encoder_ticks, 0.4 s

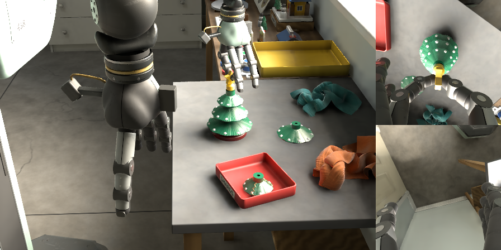R joints -24 135 18 101 -69 37 35, 492 -438 1056, 0 0 -100, 0 100 0, 126, tips 0 -75 145, 23 74 147, 0 74 147, -23 74 147. L joints 116 33 -123 99 -67 18 101, 553 203 918, 0 -1 -100, -61 79 -1, 3, tips 0 11 144, 23 -80 145, 0 -9 146, -23 -78 145. Torso joints 682. Camera 675 -987 1461, -17 85 -50, 98 19 -2
1779,3581,2257,3193,1267,2469,2442,126,0,-75,145,23,74,147,0,74,147,-23,74,147,3367,2420,645,3174,1281,2257,3201,3,0,11,144,23,-80,145,0,-9,146,-23,-78,145,682

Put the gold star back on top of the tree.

1779,3582,2258,3192,1267,2470,2442,126,0,-75,145,23,74,147,0,74,147,-23,74,147,3389,2403,598,3177,1321,2273,2730,0,0,-15,128,23,-80,145,0,31,117,-23,-78,145,681
